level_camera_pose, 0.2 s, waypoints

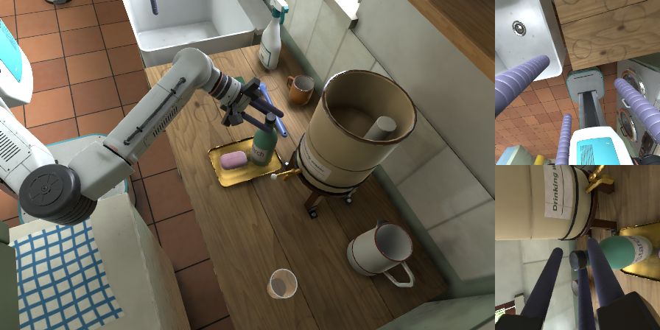R 124 635 503, 84 52 -14, -40 43 -81, 46. L -245 556 876, 0 100 0, 39 0 -92, 116. Camera 849, 8 87 49, 100 -9 0
R531659376584552486460543419046 L439639469500600500539500408116

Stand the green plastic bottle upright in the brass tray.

R531657376584553486460542419069
